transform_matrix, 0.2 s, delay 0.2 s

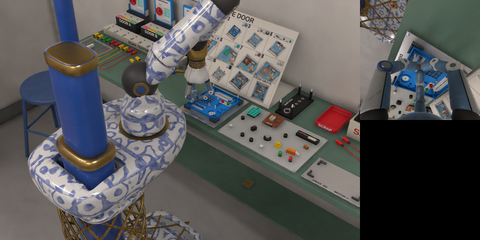R 377 51 39, 0 0 -100, 100 0 0, 9, tips 0 -12 133, 10 6 133, -11 7 133. Base. Camera -719 -900 1061, 57 54 -61, 68 -73 -2
matrix: -0.002 1.000 0.000 0.377 1.000 0.002 -0.001 0.051 -0.001 0.000 -1.000 0.039; gripper: 0.009; thumb: 0.000 -0.012 0.133; index: 0.010 0.006 0.133; middle: -0.011 0.007 0.133
base: 0.000 0.000 0.000

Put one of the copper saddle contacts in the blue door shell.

matrix: -0.002 1.000 0.000 0.377 1.000 0.002 -0.002 0.051 -0.002 0.000 -1.000 0.038; gripper: 0.000; thumb: 0.000 -0.009 0.131; index: 0.004 0.002 0.129; middle: -0.006 0.005 0.130
